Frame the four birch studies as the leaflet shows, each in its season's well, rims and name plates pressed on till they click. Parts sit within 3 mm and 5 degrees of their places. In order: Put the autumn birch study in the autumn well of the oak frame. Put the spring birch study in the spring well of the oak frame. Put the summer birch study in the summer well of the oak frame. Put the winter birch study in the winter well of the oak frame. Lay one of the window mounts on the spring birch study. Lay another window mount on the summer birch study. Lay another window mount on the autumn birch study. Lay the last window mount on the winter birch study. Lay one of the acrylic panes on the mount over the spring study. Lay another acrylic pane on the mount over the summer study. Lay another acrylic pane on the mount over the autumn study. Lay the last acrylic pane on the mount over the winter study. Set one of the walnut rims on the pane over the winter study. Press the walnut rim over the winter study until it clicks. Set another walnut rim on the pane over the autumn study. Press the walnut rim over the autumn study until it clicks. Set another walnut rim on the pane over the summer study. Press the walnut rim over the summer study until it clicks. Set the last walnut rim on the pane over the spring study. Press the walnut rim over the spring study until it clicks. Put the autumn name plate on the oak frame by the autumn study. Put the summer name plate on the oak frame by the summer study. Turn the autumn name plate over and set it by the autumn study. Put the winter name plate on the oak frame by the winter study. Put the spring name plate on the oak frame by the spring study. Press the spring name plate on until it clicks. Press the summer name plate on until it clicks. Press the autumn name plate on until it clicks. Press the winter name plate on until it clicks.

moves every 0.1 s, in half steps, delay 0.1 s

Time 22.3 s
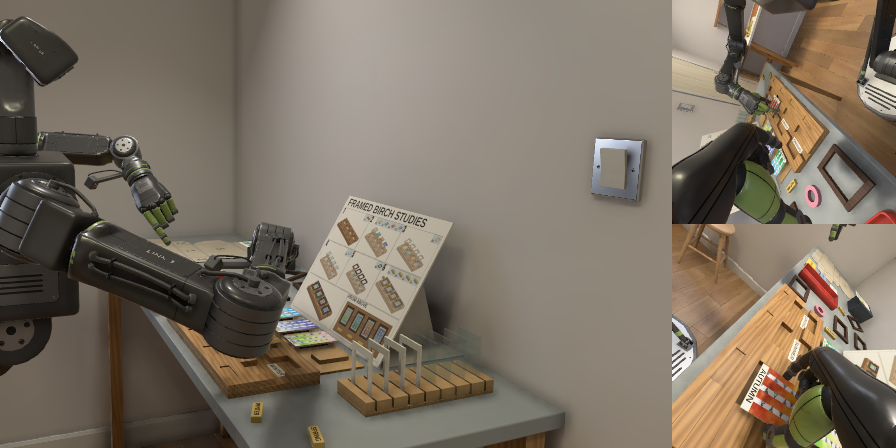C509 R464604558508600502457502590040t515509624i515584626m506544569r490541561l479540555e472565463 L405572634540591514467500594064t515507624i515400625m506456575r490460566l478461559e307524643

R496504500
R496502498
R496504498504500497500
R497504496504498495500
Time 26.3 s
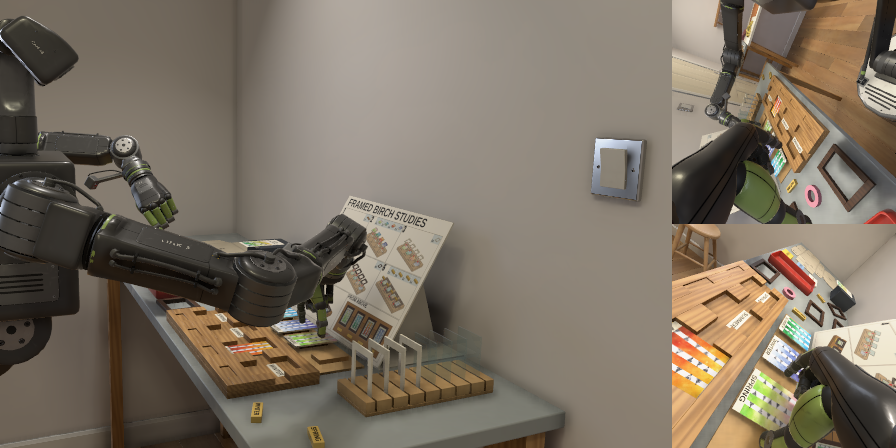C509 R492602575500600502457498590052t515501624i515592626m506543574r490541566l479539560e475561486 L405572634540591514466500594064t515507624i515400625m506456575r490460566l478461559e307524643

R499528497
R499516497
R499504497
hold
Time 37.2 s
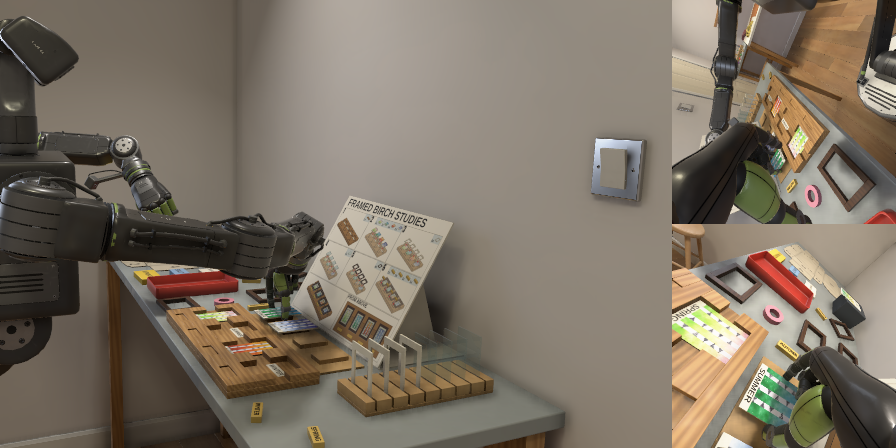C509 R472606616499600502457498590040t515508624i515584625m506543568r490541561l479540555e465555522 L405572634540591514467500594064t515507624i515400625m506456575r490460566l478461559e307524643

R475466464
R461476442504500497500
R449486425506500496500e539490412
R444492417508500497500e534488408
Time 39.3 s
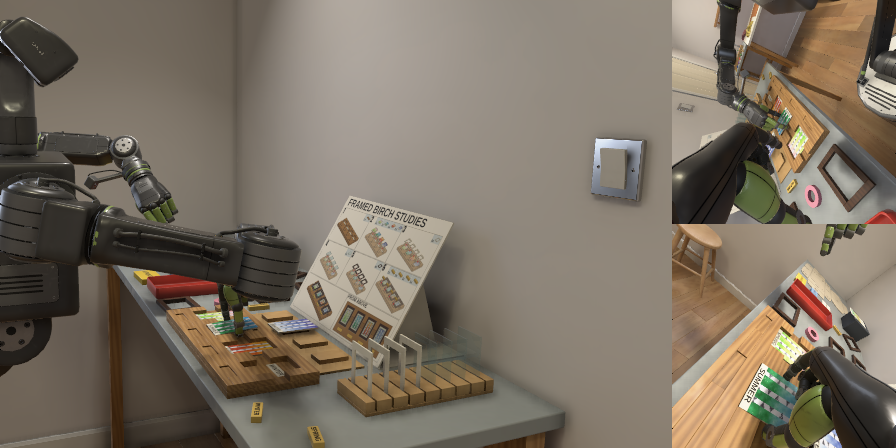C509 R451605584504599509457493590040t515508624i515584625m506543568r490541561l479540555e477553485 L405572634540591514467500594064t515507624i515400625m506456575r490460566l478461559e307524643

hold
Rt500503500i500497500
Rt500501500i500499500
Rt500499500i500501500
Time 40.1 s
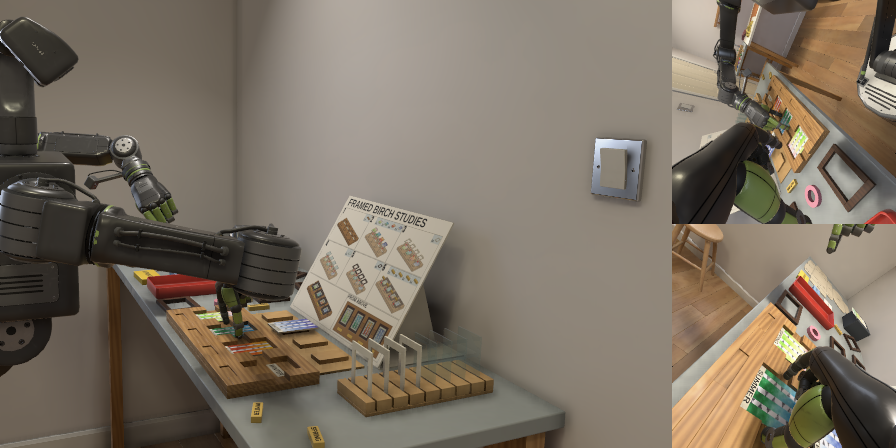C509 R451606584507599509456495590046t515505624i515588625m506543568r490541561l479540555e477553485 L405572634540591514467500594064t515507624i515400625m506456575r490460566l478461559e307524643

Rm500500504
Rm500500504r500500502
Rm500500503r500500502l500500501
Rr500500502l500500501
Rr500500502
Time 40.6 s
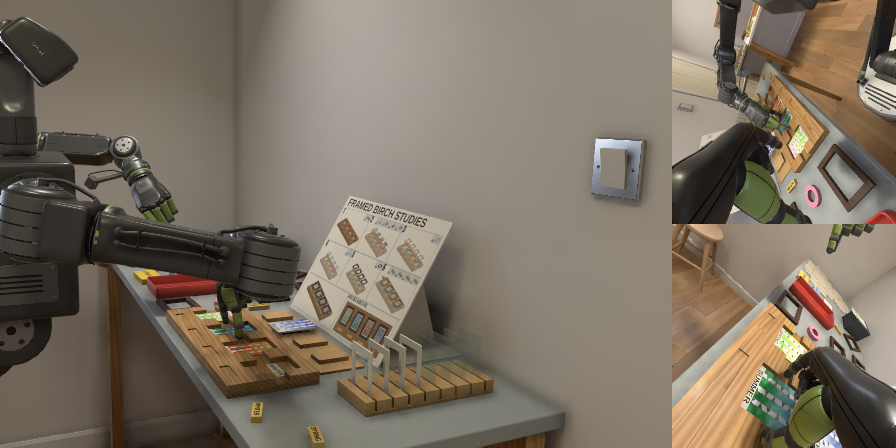C509 R451606584507599509456495590048t515504624i515590625m506543573r490541564l478540558e477553485 L405572634540591514467500594064t515507624i515400625m506456575r490460566l478461559e307524643

Rr500500502
R501496498l500499501
R501486498
R503474499t500497500i500503500l501499501
R513464501499500502500
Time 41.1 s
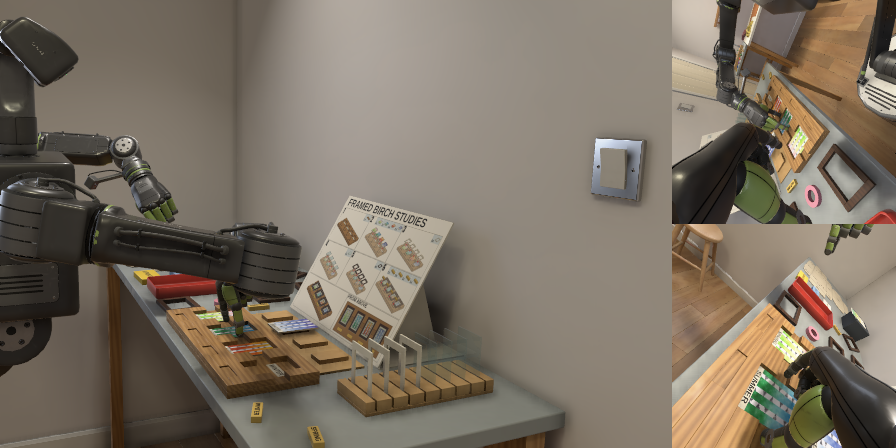C509 R451604584507599509456495590048t515504624i515590626m506543574r490541566l478539559e477553485 L405572634540591514467500594064t515507624i515400625m506456575r490460566l478461559e307524643

R529462509496500503500
R554474521496500505500e501482522
R573488527495500506500
R581494531495500506500
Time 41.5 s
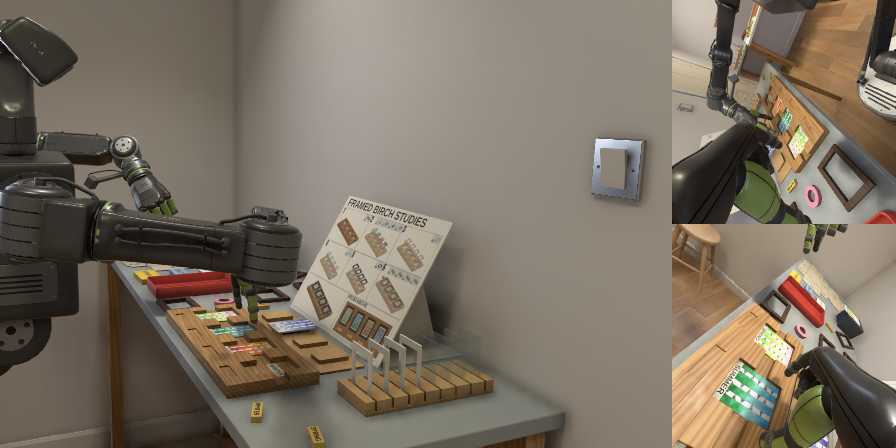C509 R460598587504600507456496590052t515501624i515592626m506543574r490541566l479539559e478549487 L405572634540590514467500594064t515507624i515400625m506456575r490460566l478461559e307524643

R580500528495500506500
R570504526496502505500
R555506519
R542508513500500500500
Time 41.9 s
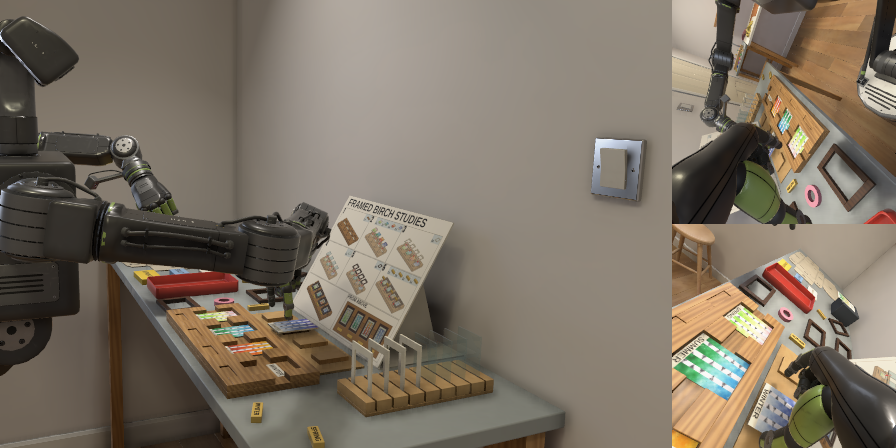C509 R476598593499600503457497590052t515501624i515592626m506543574r490541566l479539559e476551496 L405572634540591514466500594064t515507624i515400625m506456575r490460566l478461559e307524643

R529508509500500500500
R515504505
hold
hold
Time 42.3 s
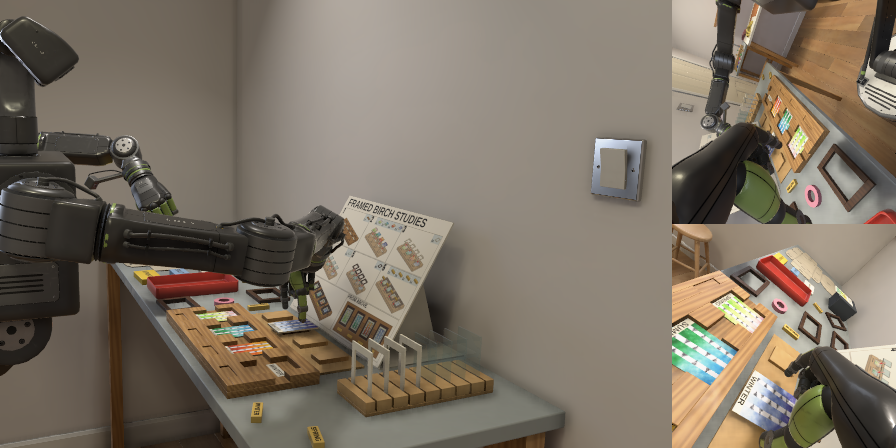C509 R482600595499600502457497590052t515501624i515592626m506543574r490541566l479539559e475552502 L405572634540591514467500594064t515507624i515400625m506456575r490460566l478461559e307524643

hold
R499506497
R499516497
R499524497
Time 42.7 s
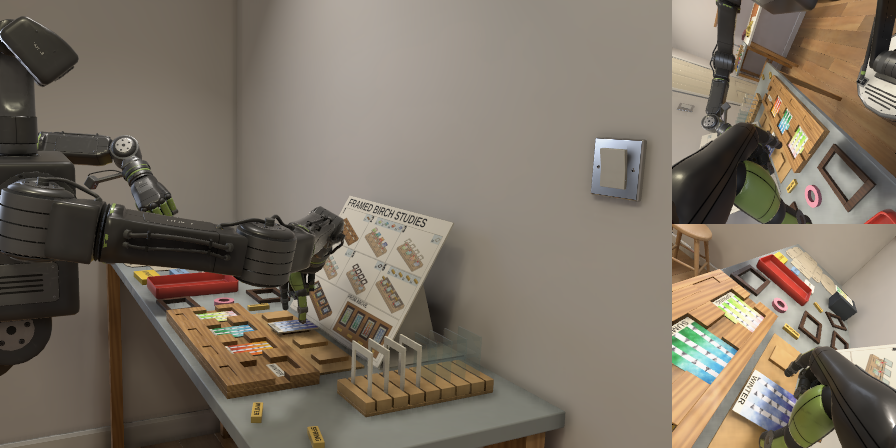C509 R482601595499600502457498590052t515501624i515592626m506543574r490541566l479539559e475552502 L405572634540591514467500594064t515507624i515400625m506456575r490460566l478461559e307524643

R499524497501498498500
R499522497e498506504
R499516497500500500500
R499508497
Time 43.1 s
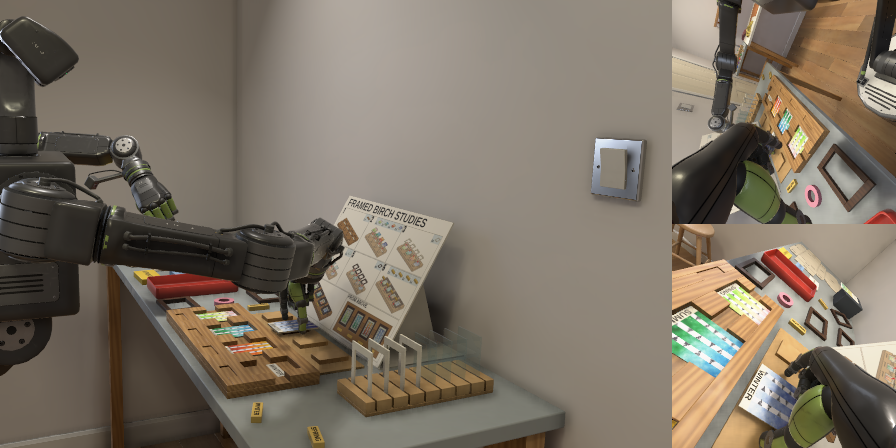C509 R482607595500600503456498590052t515501624i515592626m506543574r490541566l479539559e474555502 L405572634540591514467500594064t515507624i515400625m506456575r490460566l478461559e307524643

hold
hold
Rt500506500i500495500
Rt500502500i500499500
Rt500504500i500496500m500500498r500500498l500500499
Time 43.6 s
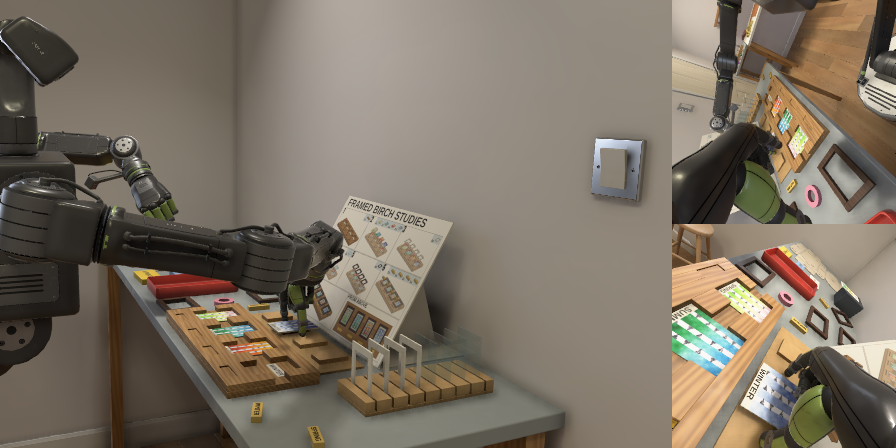C509 R482608595500600503456498590050t515502624i515591626m506543574r490541566l479539559e474555502 L405572634540591514467500594064t515507624i515400625m506456575r490460566l478461559e307524643

Rt500504500i500496500m500500501r500499500l500500501
Rm500500501l500500501
Rt500504500i500496500r500500501l500500501
Rt500504500i500496500
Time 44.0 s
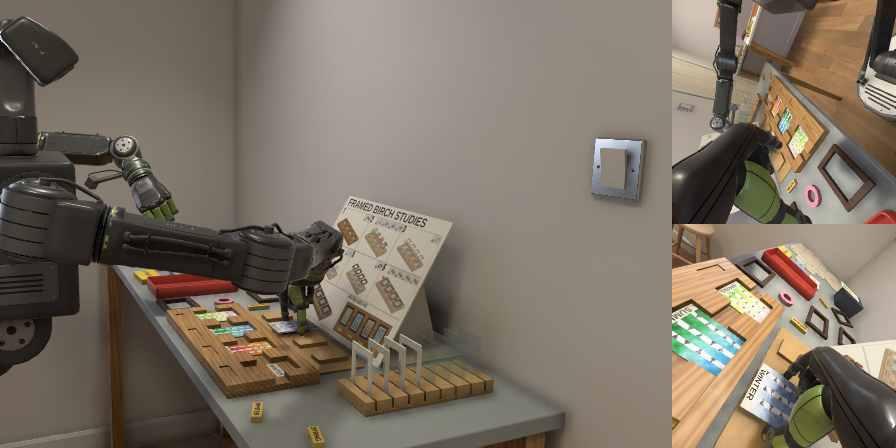C509 R482608595500600503456498590041t515508624i515585626m506543574r490540566l479539560e474555502 L405572634540591514467500594064t515507624i515400625m506456575r490460566l478461559e307524643

Ri500496500
Rm500500499r500500499l500500499
Rm500500497r500500497l500500497
Rt501504500i501496500
Rm500500497r500500497l501500497
Rt500504500m500500497r500501498l501501498
hold
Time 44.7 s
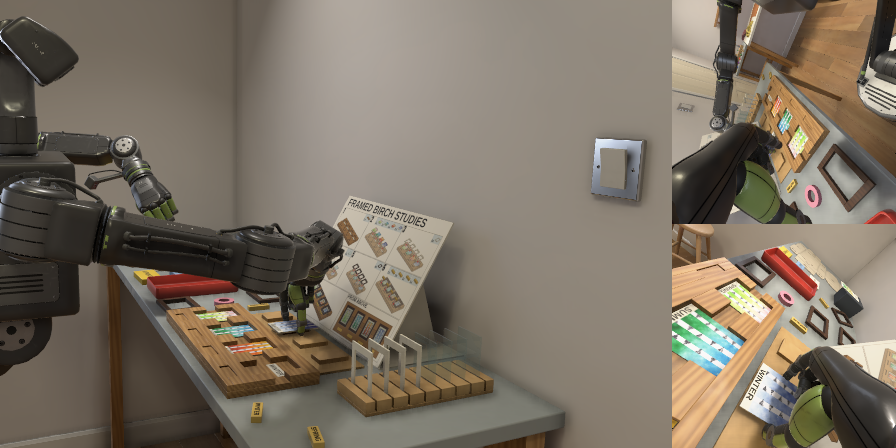C509 R482608595500600503456498590040t515509624i515585625m506543571r490540563l479539557e474555502 L405572634540591514467500594064t515507624i515400625m506456575r490460566l478461559e307524643

hold
R499482497
R498468495
R498464477
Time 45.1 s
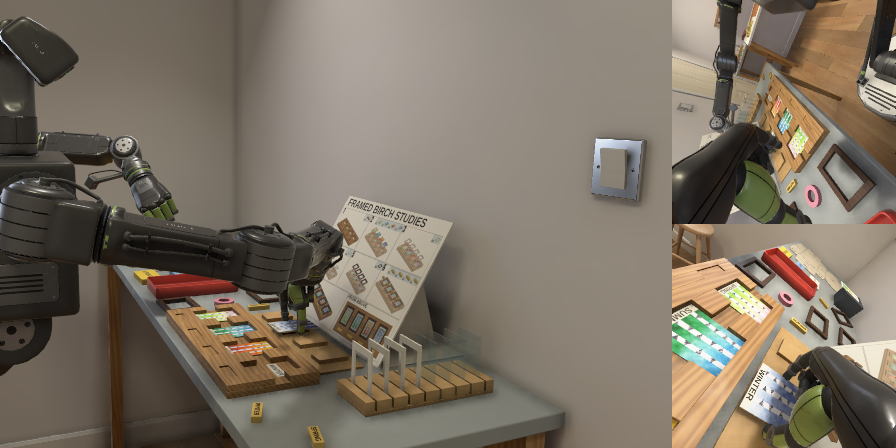C509 R482606595500600502456498590040t515509624i515585626m506543569r490541562l479540556e474555502 L405572634540591514467500594064t515507624i515400625m506456575r490460566l478461559e307524643

R497468454503500499500
R496478428
R492488408503500499500e512494402
R492496399504500497500e506494392
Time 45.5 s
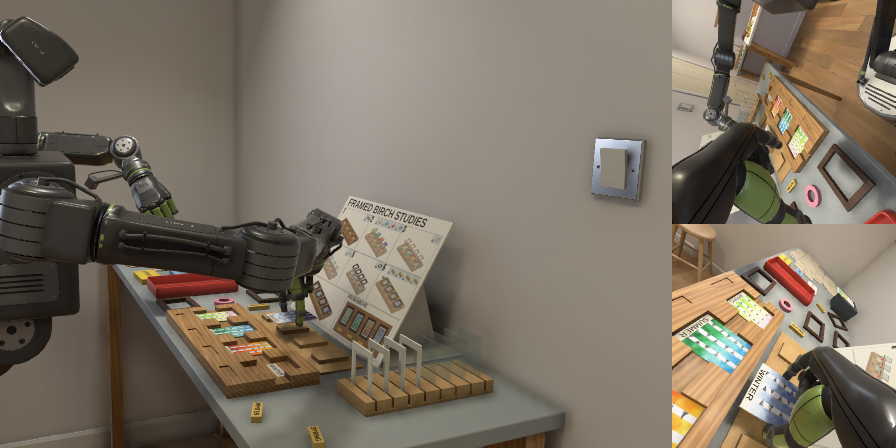C509 R481600586501600504456497590040t515509624i515585626m506543569r490541562l479540556e477552491 L405572634540591514467500594064t515507624i515400625m506456575r490460566l478461559e307524643

R492496395505500498500e497498388
R490496394e488502393
R492496395503500499500e481500399
R492494399503500499500e474496400
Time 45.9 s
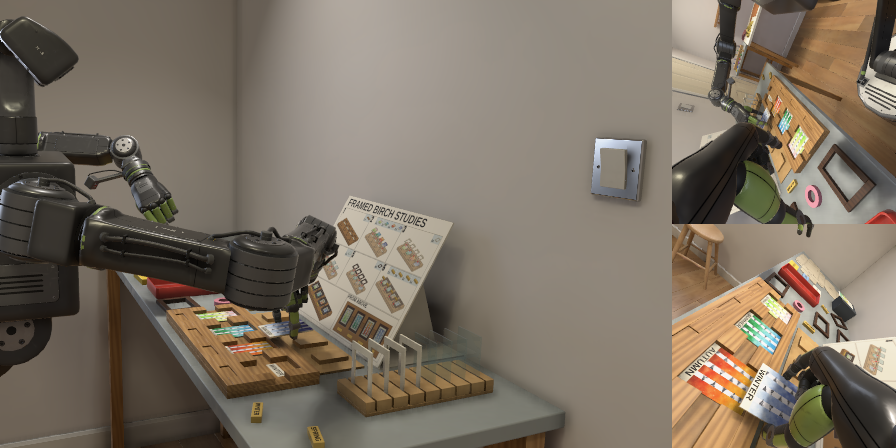C509 R479600564503600507457495590040t515509624i515585626m506543569r490541562l479540556e476552467 L405572634540591514467500594064t515507624i515400625m506456575r490460566l478461559e307524643

R490496403503500499500e469494406
R490500416503500499500e468494421
R493508430
R492514450
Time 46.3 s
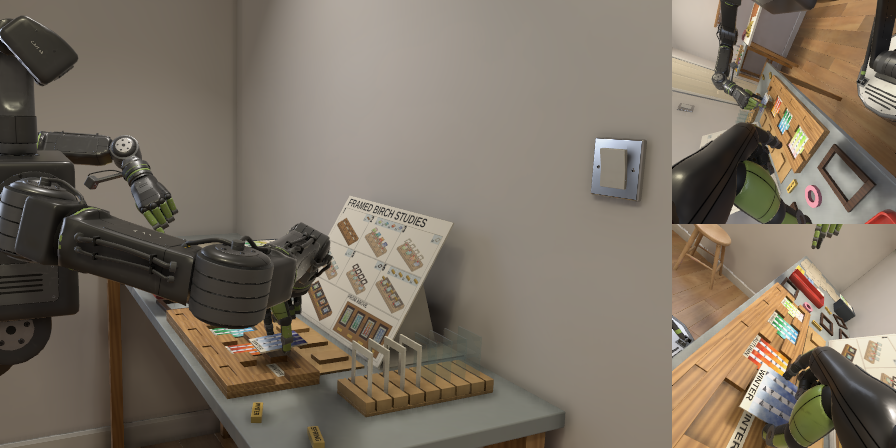C509 R477599543505599510457493590040t515509624i515584626m506543569r490541562l479540556e469551446 L405572634540591514467500594064t515507624i515400625m506456575r490460566l478461559e307524643

R494518471
R495512487
Rt501504500m500500499r500500499l500500499
hold
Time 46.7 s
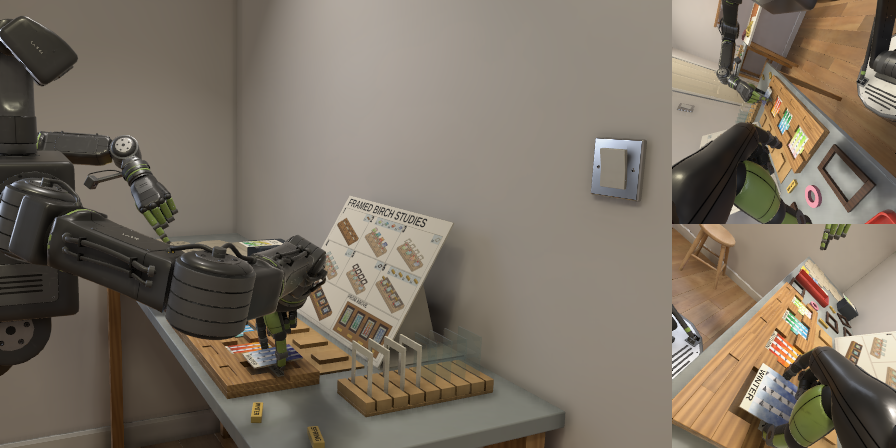C509 R476603536505599509457493590040t515509624i515584626m506543569r490541562l479540556e466551439 L405572634540591514467500594064t515507624i515400625m506456575r490460566l478461559e307524643

hold
hold
R501500498
R503500499
hold
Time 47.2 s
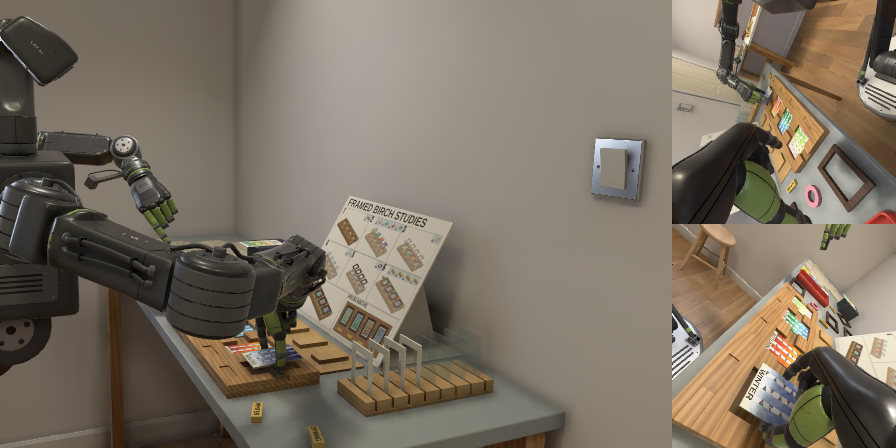C509 R476603536504599509457494590040t515509624i515585626m506543568r491541561l479540555e466551440 L405572634540591514467500594064t515507624i515400625m506456575r490460566l478461559e307524643

hold
hold
R495504496501498498500
R494508493
R495508491
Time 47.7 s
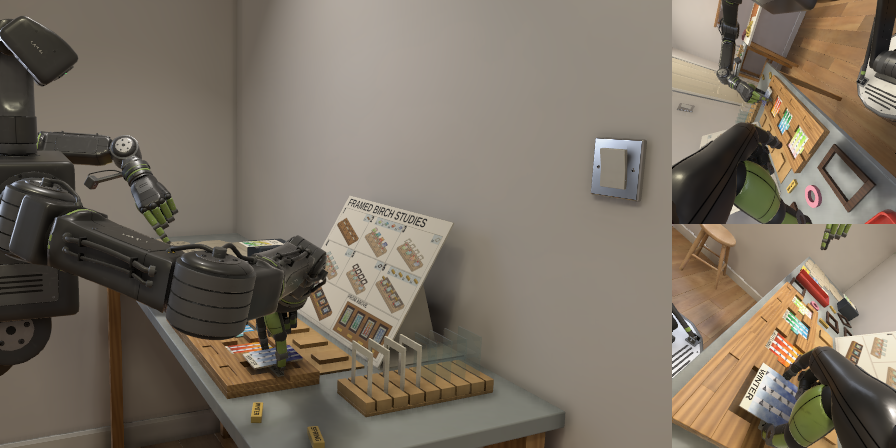C509 R476603536505599509456494590040t515509624i515585626m506543568r491541561l479540555e466551439 L405572634540591514467500594064t515507624i515400625m506456575r490460566l478461559e307524643

R497506492
R497504492
R498504495501500498500
R499504497500500496500
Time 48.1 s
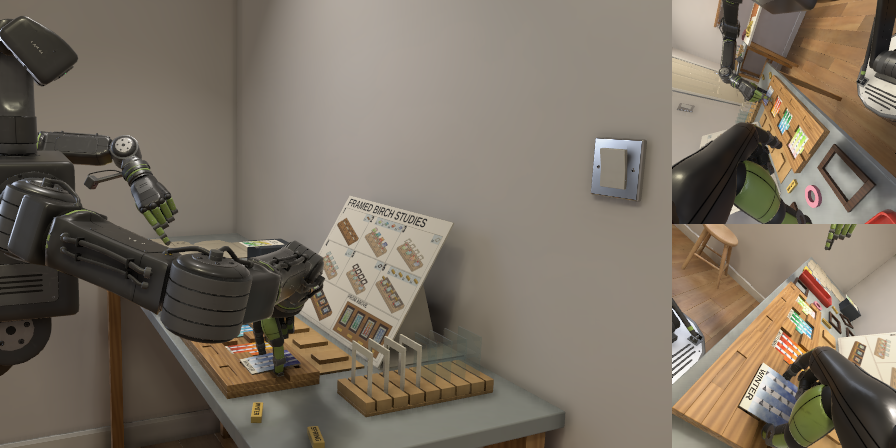C509 R475605534505599510456494590040t515509624i515585626m506543568r491541561l479540555e465552438 L405572634540591514467500594064t515507624i515400625m506456575r490460566l478461559e307524643

R499504497501500494500
R498502499501500494500
Rt500503500
Rt500501500i500499500
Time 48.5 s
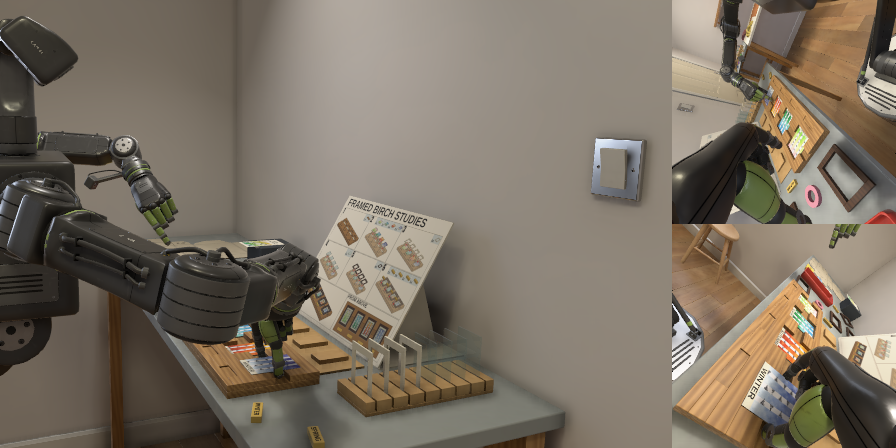C509 R475606534509599510456495590040t515509624i515584626m506543568r491541561l479540555e464552437 L405572634540591514467500594064t515507624i515400625m506456575r490460566l478461559e307524643

Rt500499500i500501500
Rt500497500i500504500
Rt500496500i500504500
Rt500497500
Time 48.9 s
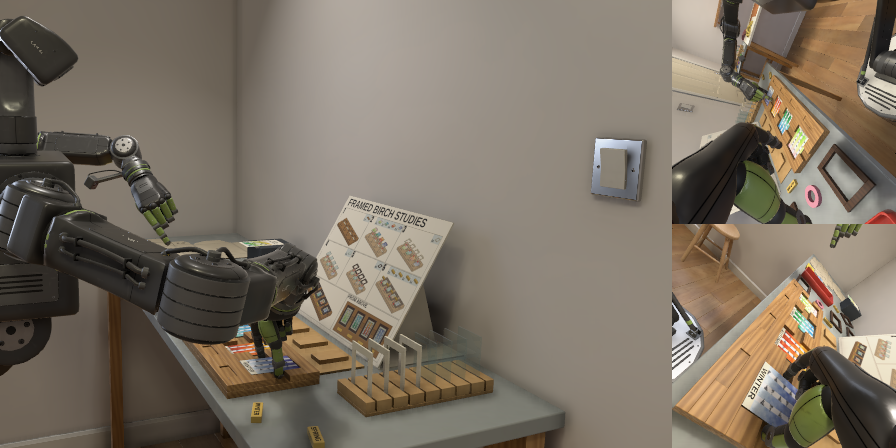C509 R475606534509599510456495590043t515507624i515587626m506543568r491541561l479540555e464552437 L405572634540591514467500594064t515507624i515400625m506456575r490460566l478461559e307524643

Ri500502500m500500503r500500502l500500502
Rt500499500m500500504r500499503
Rm500500505r500499504
Rl500500502
hold
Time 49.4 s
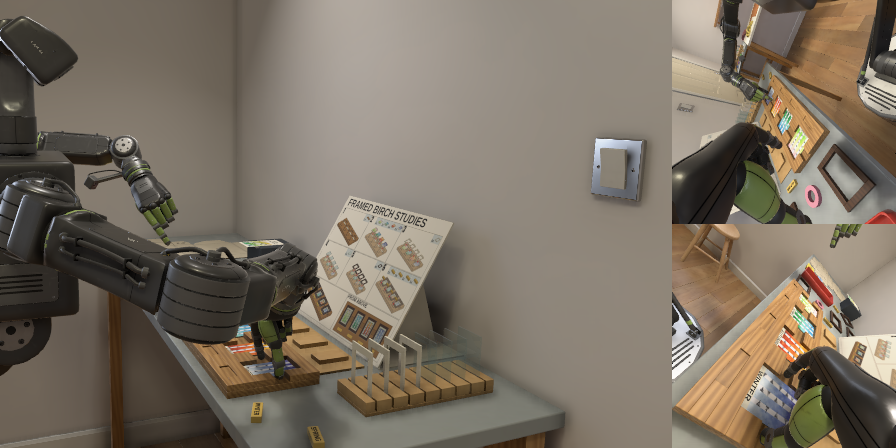C509 R475606534509599510456495590047t515504624i515590626m506543572r491540564l479540557e464552437 L405572634540591514467500594064t515507624i515400625m506456575r490460566l478461559e307524643

Rm500500501r499500501
Rl500499501
R501498498
R501486498
R501470498l501500501
R502454496502500496500
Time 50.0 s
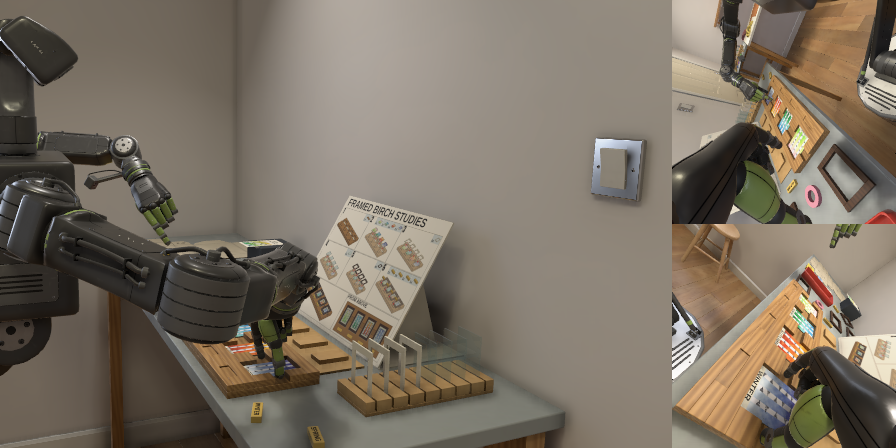C509 R475605534509599510456495590047t515504624i515590626m506543574r490540566l478539559e464552437 L405572634540591514467500594064t515507624i515400625m506456575r490460566l478461559e307524643

R506448492503500493500t500496500i500504500
R515462483508500484500
R524482472512500475500
R529494467514502469500
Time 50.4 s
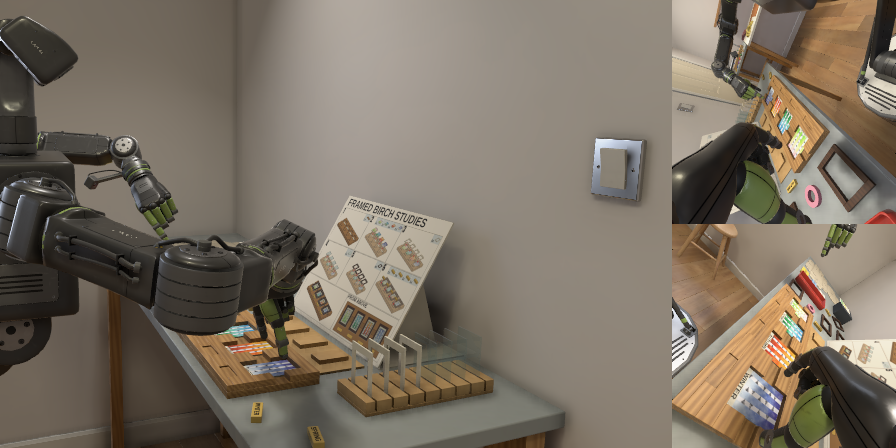C509 R477595532516598513456496589052t515501625i515593626m506543574r490540566l479539559e462548434 L405572634540591514467500594064t515507624i515400625m506456575r490460566l478461559e307524643

R529498465514502469500
R531498466515500467500
R530498468515500467500
R531500466515500467500
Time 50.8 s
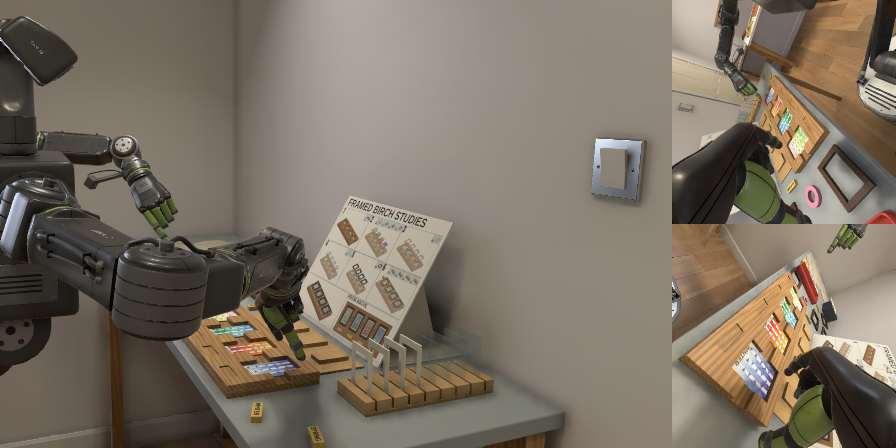C509 R484594525539589523455496589053t515500625i515593626m506543574r490540566l479539559e454547424 L405572634540591514467500594064t515507624i515400625m506456575r490460566l478461559e307524643

R531500466515500467500
R531500466515500467500
R533502467515500467500
R534504465514500469500
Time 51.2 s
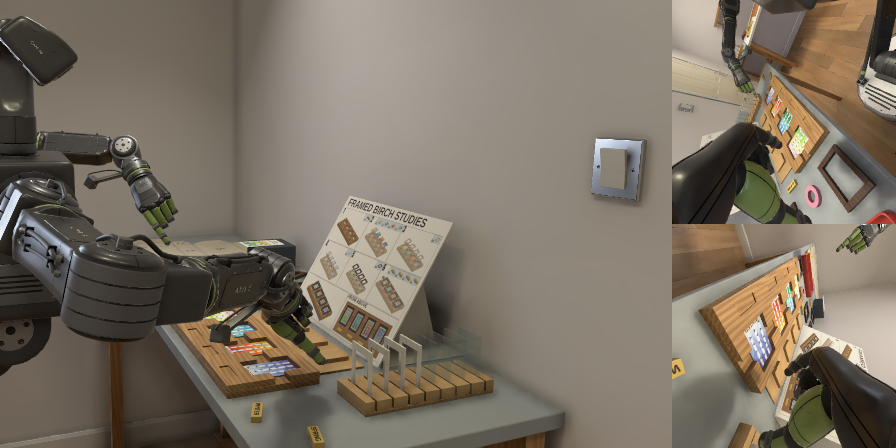C509 R492594518559574532455497589053t515500625i515593626m506543574r490540566l479539559e445544416 L405572634540590514467500594064t515507624i515400625m506456575r490460566l478461559e307524643

R537506464513502471500
R536508466511502476500
R534510470508500482500
R532508473505500485500
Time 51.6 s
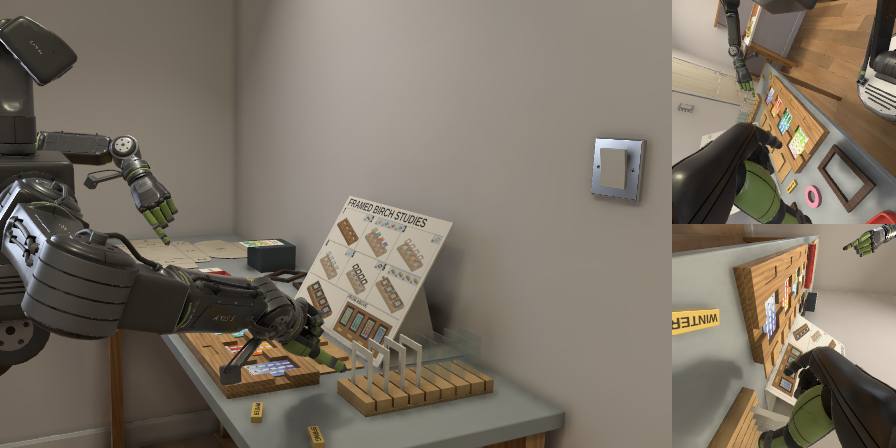C509 R500594511573556538456498590053t515500625i515593626m506543574r490540566l479539559e439542412 L405572634540590514467500594064t515507624i515400625m506456575r490460566l478461559e307524643

R528508478503500488500
R521508483
R511504492
hold
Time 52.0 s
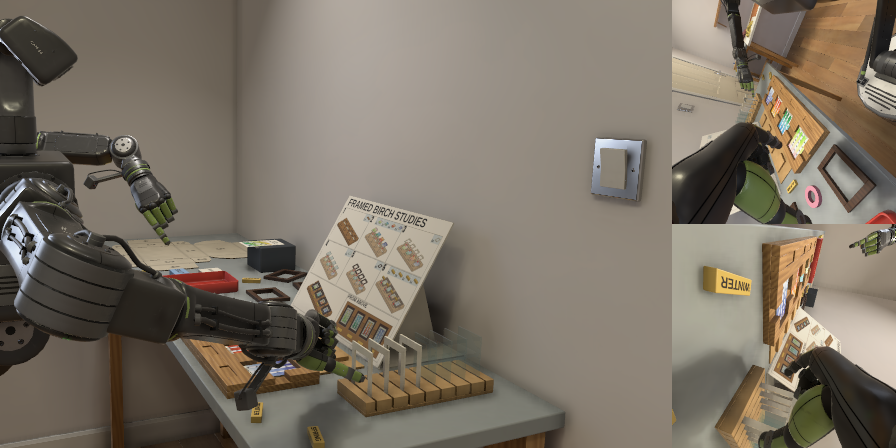C509 R506596506578549539456499590053t515500625i515593626m506543574r490540566l479539559e438543412 L405572634540590514467500594064t515507624i515400625m506456575r490460566l478461559e307524643

R500500500
hold
hold
hold
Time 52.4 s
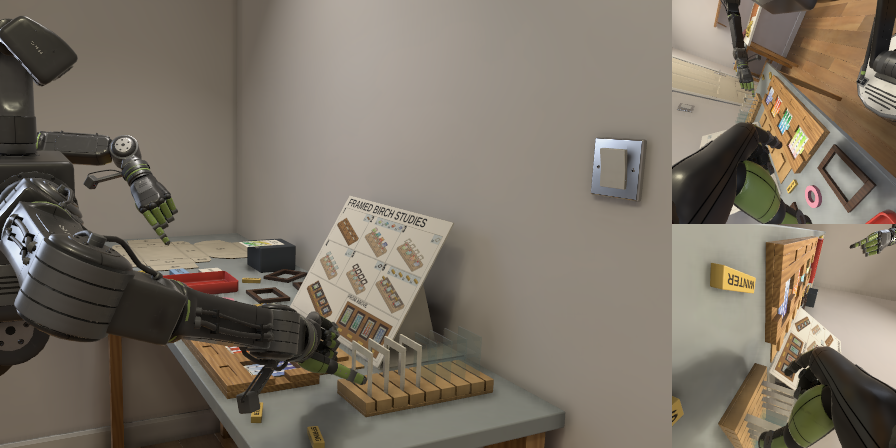C509 R507596506578549539456499590053t515500625i515593626m506543574r490540566l479539559e438543412 L405572634540590514467500594064t515507624i515400625m506456575r490460566l478461559e307524643

hold
hold
R499500502
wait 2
R509502504
R517506510
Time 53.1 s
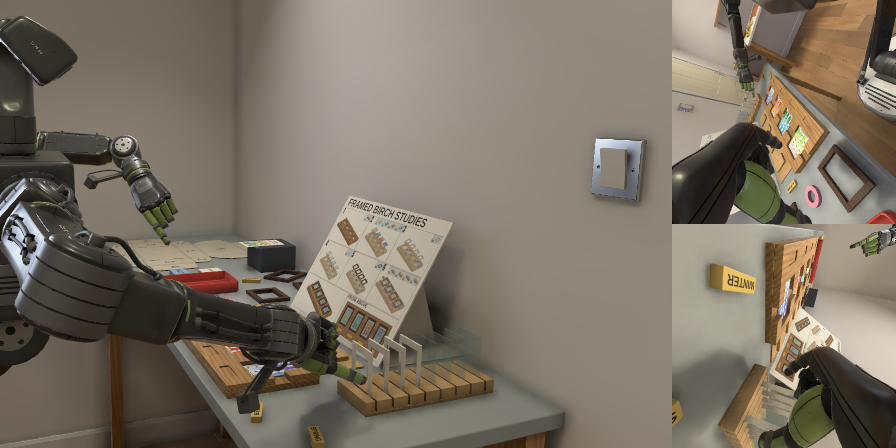C509 R507597506578549539456499590053t515500625i515593626m506543574r490540566l479539559e438543412 L405572634540590514467500594064t515507624i515400625m506456575r490460566l478461559e307524643

R523510513
R524512511
R520512509501500498500
R515508509e507522508
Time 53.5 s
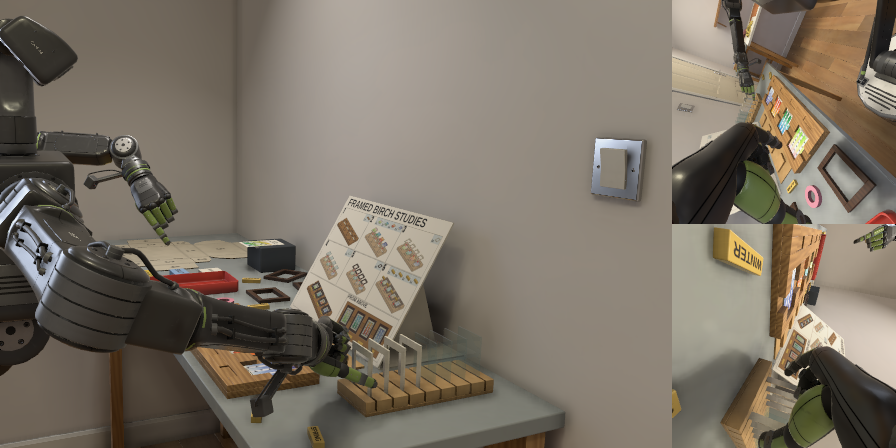C509 R511599508578549539456499590053t515500625i515593626m506543574r490540566l479539559e441546414 L405572634540590514467500594064t515507624i515400625m506456575r490460566l478461559e307524643

R509504504
hold
R501498498500500500500
Rt500505500i500495500
Rt500511500i500489500
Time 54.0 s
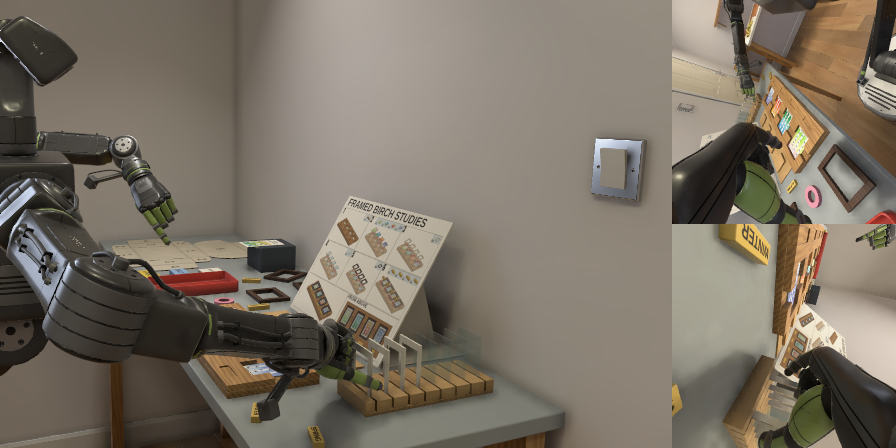C509 R513600509578548540455499589053t515500625i515593626m506543574r490540566l479539559e443549415 L405572634540590514466500594064t515507624i515400625m506456575r490460566l478461559e307524643

Rt500504500i500498500
Rt500504500i500497500m500500499r500501499l500500499
Rt500504500i500496500m500500497r500500497l500500497
Rt500504500i500495500
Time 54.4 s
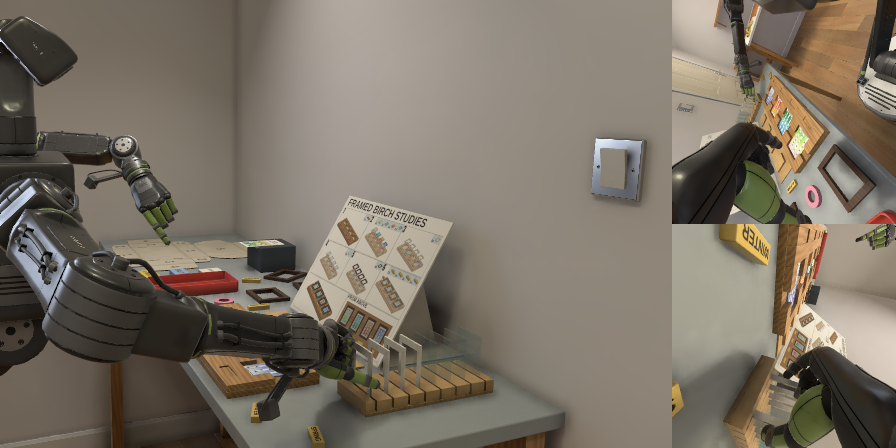C509 R513600509578549540455499589042t515508625i515587626m506543574r490540565l479539559e443549415 L405572634540590514467500594064t515507624i515400625m506456575r490460566l478461559e307524643

Rm500500497r500500497
Rt500504500i500497500m500500497r500501498l500501498
hold
Ri500496500r500501498
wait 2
R500484500
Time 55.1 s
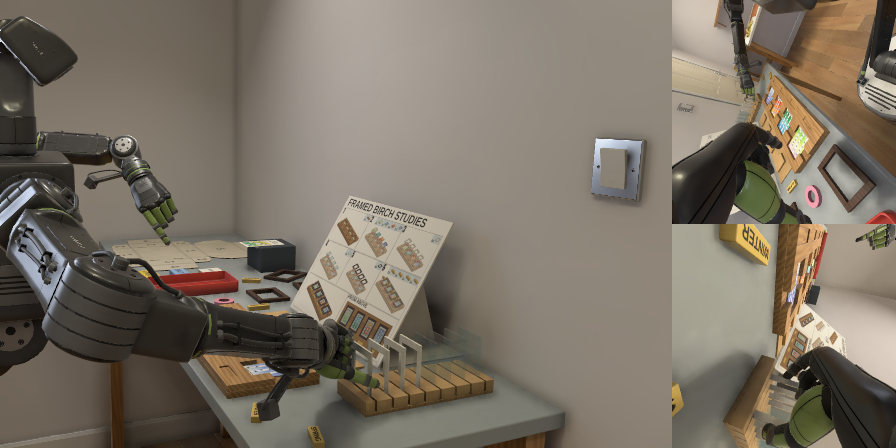C509 R513600509578549540455499589040t515509625i515585626m506543569r490541561l478541555e443549415 L405572634540590514467500594064t515507624i515400625m506456575r490460566l478461559e307524643

R498470504499500502500
R491462515497500505500
R479462530495500511500
R472474542492500518500
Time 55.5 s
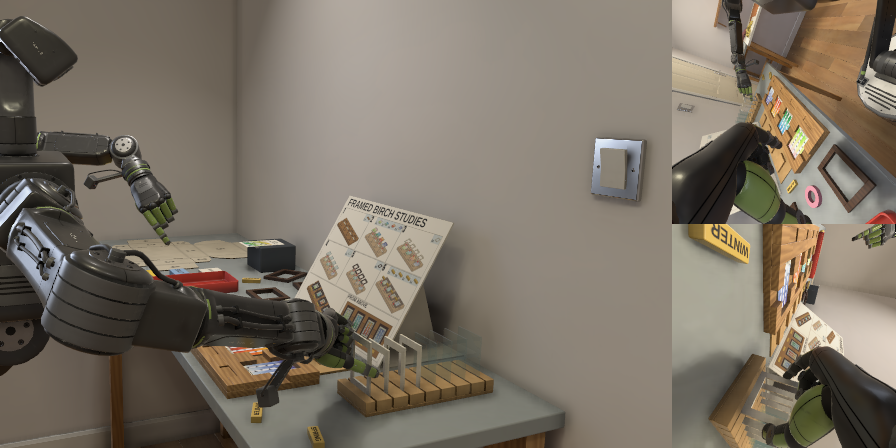C509 R512595510577550539455499589040t515509625i515585626m506543569r490541560l478541555e443547415 L405572634540590514467500594064t515507624i515400625m506456575r490460566l478461559e307524643

R467490553490500522500
R464498558489500524500
R456498570485502528500
R450496578483502532500
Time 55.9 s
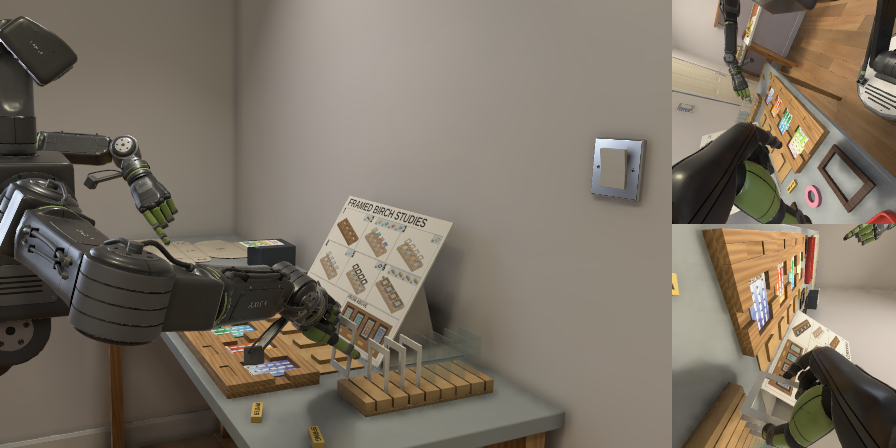C509 R504592521568564536455498589040t515509625i515585626m506543569r490541560l478541555e448546419 L405572634540590514466500594064t515507624i515400625m506456575r490460566l478461559e307524643

R449496582485502533500
R448496584485502533500
R448496584483502532500
R449498582483502532500
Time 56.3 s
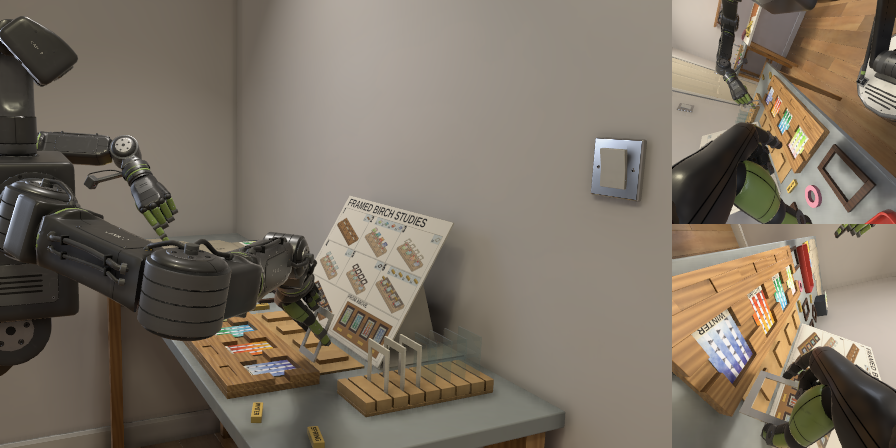C509 R493593539551582526456499590040t515509625i515585626m506543569r490541560l478541555e462549433 L405572634540591514466500594064t515507624i515400625m506456575r490460566l478461559e307524643

R446498583484502534500
R446498583484500534500
R448498584485500533500
R449500582486502531500e526498605
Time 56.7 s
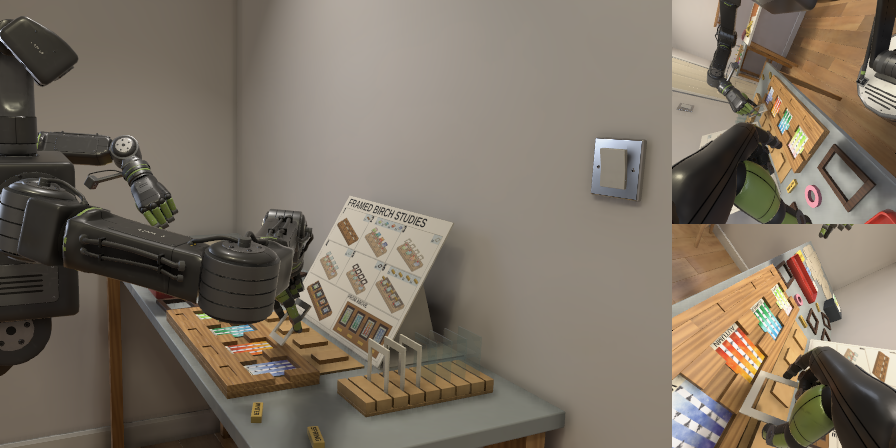C509 R480593557528595514457500590040t515509625i515585626m506543569r490541560l478541555e473551455 L405572634540591514466500594064t515507624i515400625m506456575r490460566l478461559e307524643

R447502581483502532500e518498608
R447504581483500532500e509504608
R447508581485500533500e500510610
R449510580485502533500e490514606
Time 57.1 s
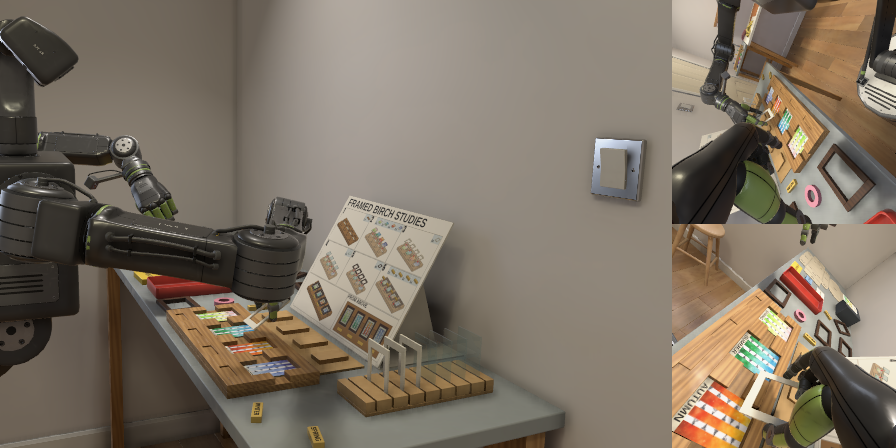C509 R468594575504600501457501590040t515509625i515585626m506543569r490541560l478541555e478551479 L405572634540591514466500594064t515507624i515400625m506456575r490460566l478461559e307524643

R449512580486502531500e482514609
R448514579486500531500e475508605
R448512579486500531500e466506606
R453512573487502527500
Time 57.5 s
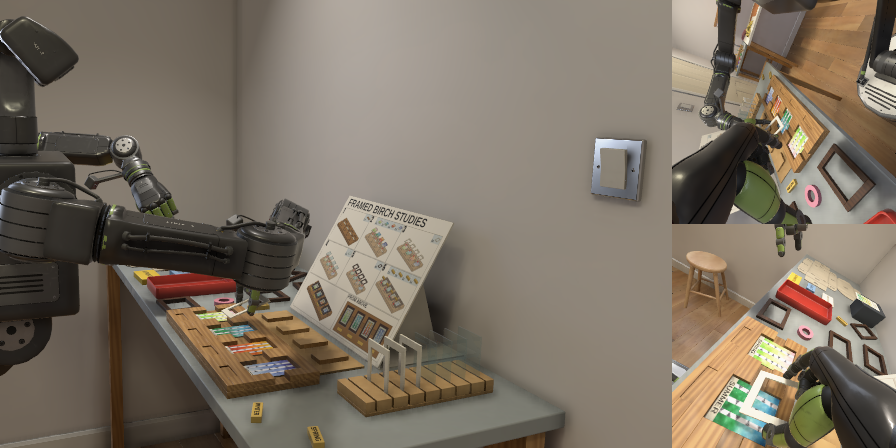C509 R456597593479597489457501590040t515509625i515585626m506543569r490541560l478541555e474553503 L405572634540591514466500594064t515507624i515400625m506456575r490460566l478461559e307524643

R455516559490502522500
R463518542493500515500e465508561
R469518523497500507500e479504536
R478516510
